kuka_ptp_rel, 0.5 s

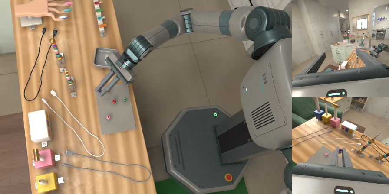R joints 19 35 -23 121 -142 71 9, 630 -196 947, 64 38 -67, 51 -86 0, 15. L joints 29 51 -1 115 -80 52 -25, 633 274 1283, 60 -80 -7, -80 -60 0, 128. Torso joints 794. Base. Camera 602 218 2115, -12 -30 -95, -99 13 9

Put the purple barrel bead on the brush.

R: PTP_REL {A1 12.69, A2 0.15, A3 2.04, A4 -6.43, A5 4.13, A6 7.11, A7 1.84}
R: GRIP(0.0)
L: PTP_REL {A1 -0.03, A2 0.03, A3 0.03, A4 0.06, A5 0.00, A6 -0.01, A7 0.04}
